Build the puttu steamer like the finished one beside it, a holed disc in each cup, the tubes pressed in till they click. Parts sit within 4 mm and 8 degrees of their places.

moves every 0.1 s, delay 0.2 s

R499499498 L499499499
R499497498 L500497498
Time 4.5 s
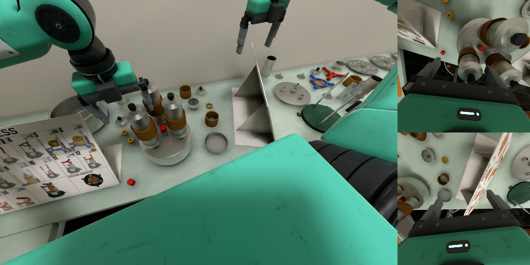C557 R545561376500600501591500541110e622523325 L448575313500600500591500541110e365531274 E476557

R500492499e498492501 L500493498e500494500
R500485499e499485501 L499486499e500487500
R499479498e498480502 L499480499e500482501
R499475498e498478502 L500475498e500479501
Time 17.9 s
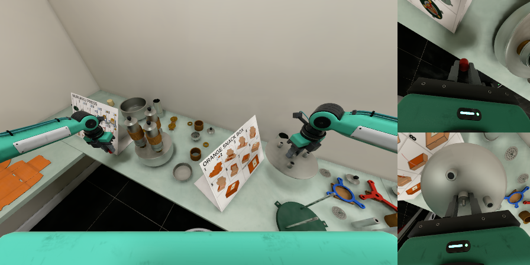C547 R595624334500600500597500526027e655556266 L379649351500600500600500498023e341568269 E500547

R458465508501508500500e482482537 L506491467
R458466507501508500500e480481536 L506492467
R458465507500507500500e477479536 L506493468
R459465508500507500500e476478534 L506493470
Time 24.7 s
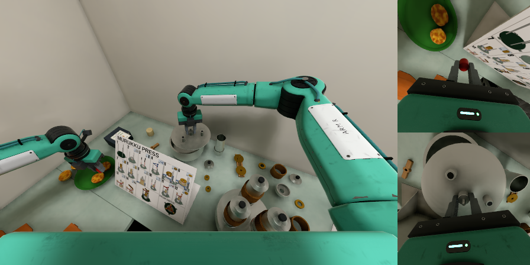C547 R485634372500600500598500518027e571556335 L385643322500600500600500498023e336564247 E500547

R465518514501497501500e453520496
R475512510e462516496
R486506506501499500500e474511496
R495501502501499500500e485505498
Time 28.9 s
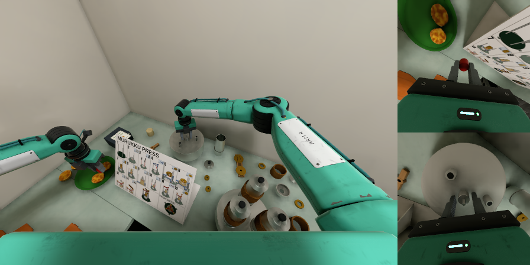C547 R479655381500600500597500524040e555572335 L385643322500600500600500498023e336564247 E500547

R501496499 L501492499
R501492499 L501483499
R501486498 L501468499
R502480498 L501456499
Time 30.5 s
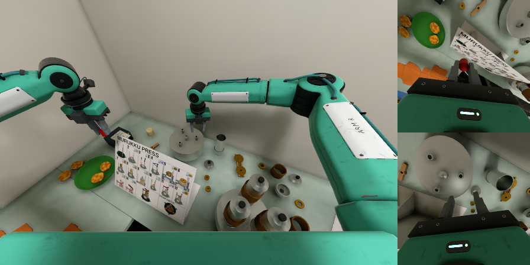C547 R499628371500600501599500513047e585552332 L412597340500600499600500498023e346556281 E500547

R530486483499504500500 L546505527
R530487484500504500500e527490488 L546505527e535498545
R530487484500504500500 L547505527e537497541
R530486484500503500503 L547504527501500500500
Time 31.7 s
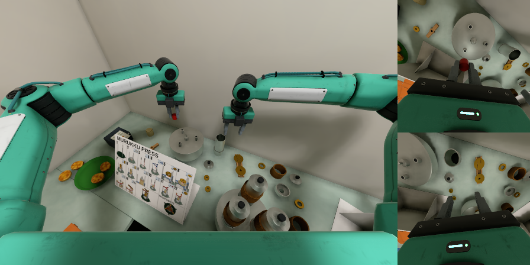C547 R538611350499600501600501495054e624543310 L471612376500600499600500499023e395561327 E500547

R522489488499503499500 L509547506e514524504
R517491490500502499500 L503545502
R510493492500502500500 L500533500
R506495495 L499520499
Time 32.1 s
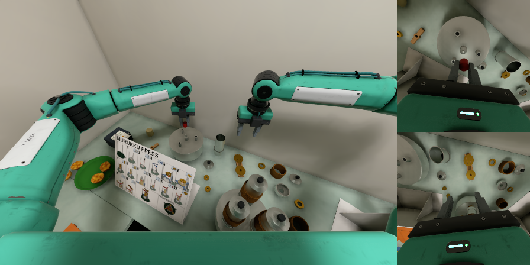C547 R548607345500600500600500491054e630542303 L478629380500600499600500498023e401568329 E500547

L499509499
hold
hold
hold
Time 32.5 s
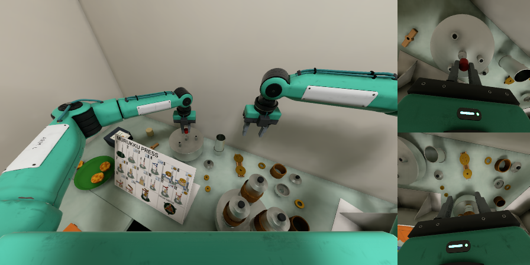C547 R552605343499600500599501490054e634542299 L479640381500600500600500498023e402574329 E500547

hold
L499498498
R498500499 L498498498
hold
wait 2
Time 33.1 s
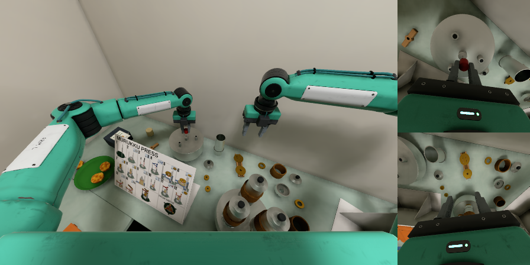C547 R551605343499600500599501490054e634542300 L478640381500600500600500498023e402573329 E500547

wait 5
L498505499499500500500
L497511499
L497510500499500499500
L498505500
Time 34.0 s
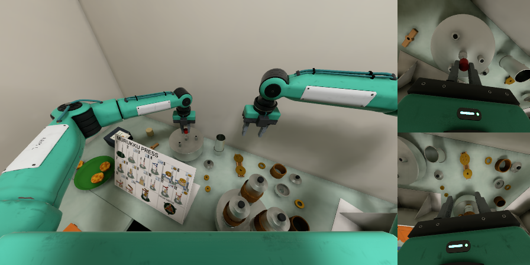C547 R551605343499600500599501490054e634542300 L478641381500600499600500498023e402574329 E500547

L499504499500500500500
L500504498
L500504498
L500503499
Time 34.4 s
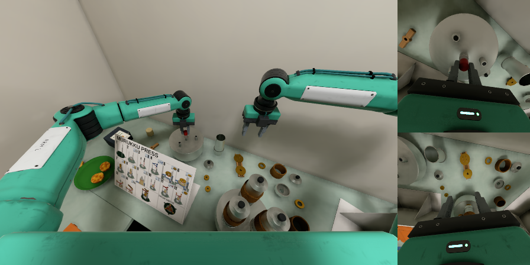C547 R551605343500600500599500490054e634542300 L477645381500600498600500498023e402576328 E500547

hold
L499500499
hold
hold
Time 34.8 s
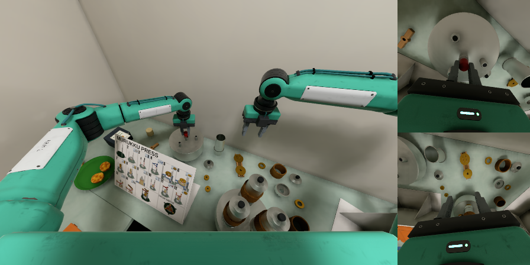C547 R551605343499600500599501490054e634542300 L478646381500600498600500498023e402577328 E500547

L499501499
L499504499
L500505499
L500504499
L499502499
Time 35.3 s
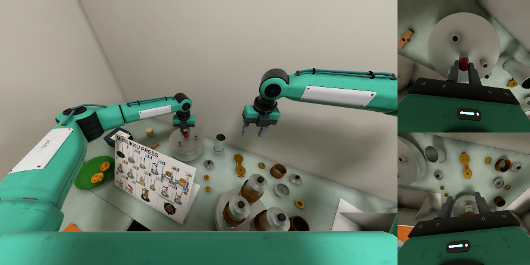C547 R551605343499600500599501490054e634542300 L477648381500600498600500498023e403578328 E500547

hold
hold
L499500499500500500513
hold
hold
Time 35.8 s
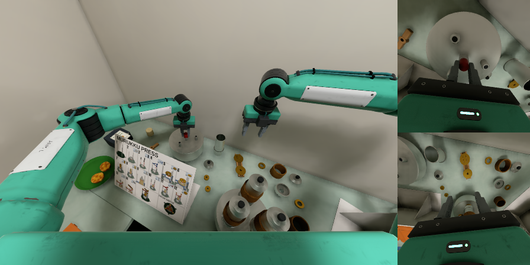C547 R551605343499600500599501490054e634542300 L477649381500600498600500498023e403578328 E500547

hold
L500495499
L500488498
L497479498e498489501
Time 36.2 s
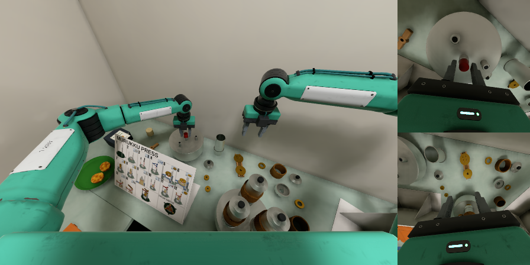C547 R551605343499600500599501490054e634542300 L478648381500600498600500498036e403578328 E500547

L494470499500499500500e494483500
L483468499500497500504
R499499498 L466475498500495500500
L454482498500494500506
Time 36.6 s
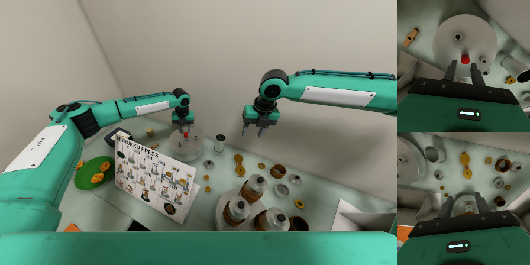C547 R551605343499600500599501490054e634542300 L476639381500600498600500499036e401574328 E500547

L448487498500493500500
L446490498500493500503e463493480
Re498497502 L447493498500493500500e466493481
L448494498500493500503e469495479
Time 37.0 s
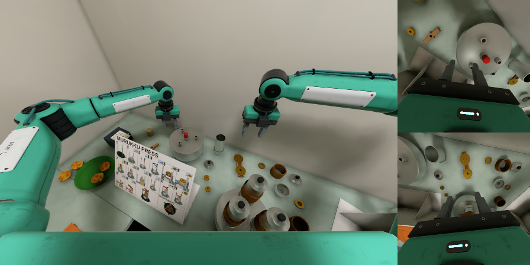C547 R551605343500600500599500490054e634542300 L452631380501600499599500511046e382569320 E500547

L447494497500494501500
L446495497500494501504
L447495498501493500500
L447495498501493500500
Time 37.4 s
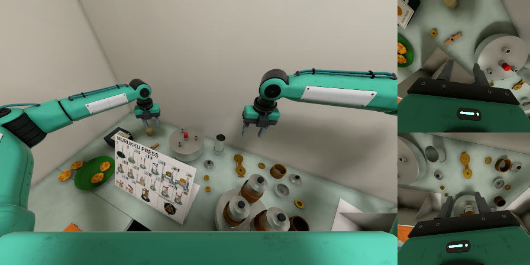C547 R551605343499600500599501490054e634541300 L432629380500600499598500519053e371567312 E500547

L447494498500493501500e481495481
L448494498500493501500e482494480
L448494498500493500500e484497481
L449494498500494500503e486499482
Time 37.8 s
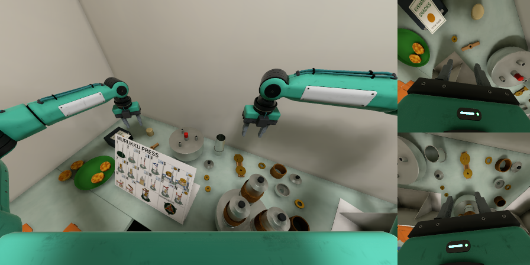C547 R551605343500600500599500490054e634541300 L408627379500600500595500530053e360566301 E500547

L452495498500494501500e489498485
L462496498500495501500e492499488
L475496499501497500500e496498495
L487498499
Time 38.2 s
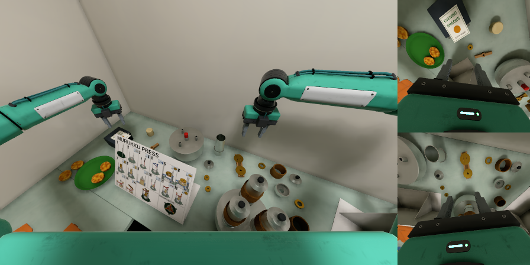C547 R551605343500600500599500490054e634541300 L386626378500600500592500539056e353565292 E500547

L495498499500499501500
hold
L502499499500500500500
hold
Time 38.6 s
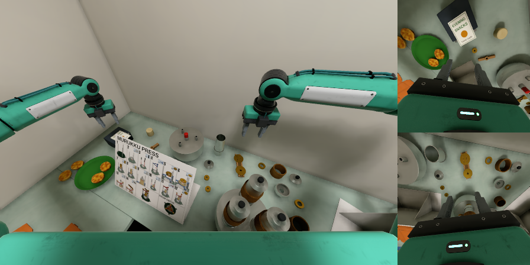C547 R551605343500600500599500490054e634541300 L381625378500600500591500541056e351564290 E500547

B499499500
B498495498
B496490496
B494484495
B491479494
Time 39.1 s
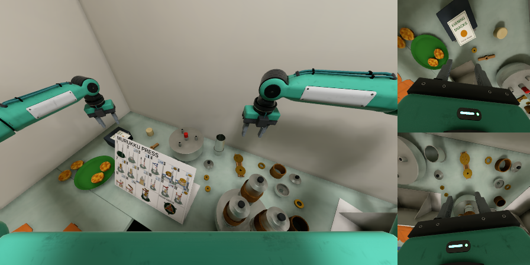C547 R552605343500600500599500490054e635541300 L381625378500600500591500541056e352564290 E500547

B489474492
B487470490
B485465488
B483461487
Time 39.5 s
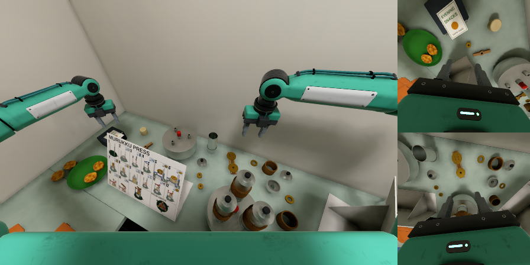C547 R552605343500600500599500490054e635541299 L381625378500600500591500541056e352564290 E500547

B481456486
B479452484
B478449483
B476446482
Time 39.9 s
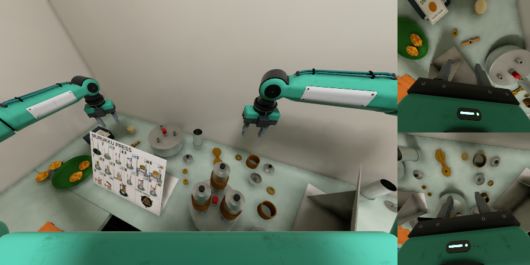C547 R552605343500600500599500490054e635541299 L381625378500600500591500541056e352564289 E500547

B475443481
B474441480
L501498499 B473438479
L501498499 B472436479
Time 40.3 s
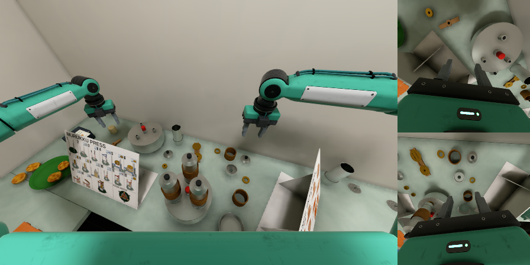C547 R551605343500600500599500490054e634541300 L381625378500600500591500541056e352564290 E500547

B471435479
B471435478
B471434478
B471434478
